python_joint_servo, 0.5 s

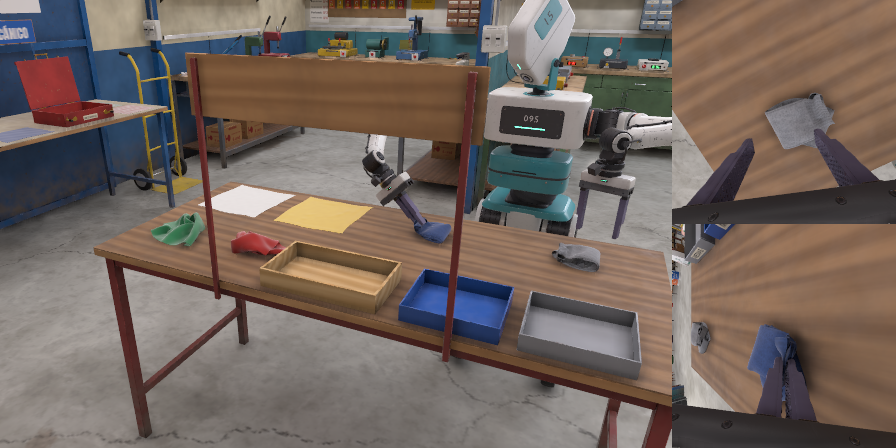R joints 73 67 -89 87 131 -63 7, 471 -253 840, 4 71 -71, -4 -71 -71, 5. L joints 107 56 -105 107 99 -87 34, 442 272 917, 0 0 -100, -27 -96 -1, 90. Torso joints 315. Base. Camera 2022 311 1523, -80 -46 -39, -50 87 0
right.servo_j([1.281, 1.174, -1.554, 1.525, 2.282, -1.098, 0.116])
right.gripper.move(0.005)
left.servo_j([1.871, 0.978, -1.830, 1.874, 1.720, -1.514, 0.599])
left.gripper.move(0.090)
torso.move(0.315)
base.move(0.000, 0.000, 0.000)

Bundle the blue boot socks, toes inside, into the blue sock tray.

right.servo_j([1.291, 1.185, -1.543, 1.529, 2.281, -1.117, 0.124])
right.gripper.move(0.026)
